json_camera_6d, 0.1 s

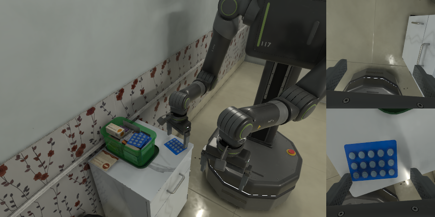R 64 136 995, 0 80 60, -63 -46 62, 97. L 177 203 665, 1 80 60, -83 -33 45, 110. Camera 727, -1 -80 -60
{"right": {"position": [0.064, 0.136, 0.995], "rotation": [-0.775, 0.379, -0.506, -0.632, -0.461, 0.623], "gripper": 0.097}, "left": {"position": [0.177, 0.203, 0.665], "rotation": [-0.557, 0.499, -0.664, -0.831, -0.326, 0.452], "gripper": 0.110}}

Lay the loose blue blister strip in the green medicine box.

{"right": {"position": [0.072, 0.148, 0.995], "rotation": [-0.775, 0.379, -0.506, -0.632, -0.461, 0.623], "gripper": 0.097}, "left": {"position": [0.177, 0.204, 0.666], "rotation": [-0.557, 0.498, -0.665, -0.830, -0.327, 0.451], "gripper": 0.110}}
